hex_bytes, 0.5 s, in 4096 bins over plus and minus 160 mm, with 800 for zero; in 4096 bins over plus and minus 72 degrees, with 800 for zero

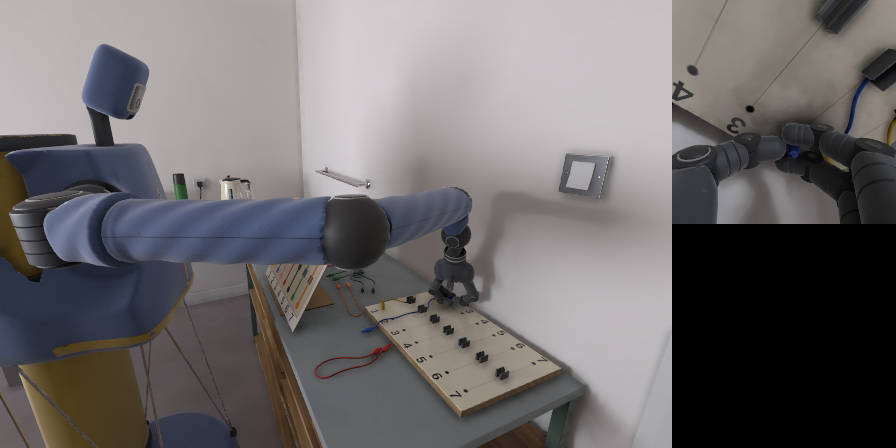R 363 532 884, 15 95 28, -87 -1 50, 0, tips 0 -10 158, 15 7 159, -15 2 159. Base. Camera 566, 0 29 96, 100 1 0

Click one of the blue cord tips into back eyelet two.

7F07F680C8098AF82EFFF80080F7F68007F3800800800800800800800
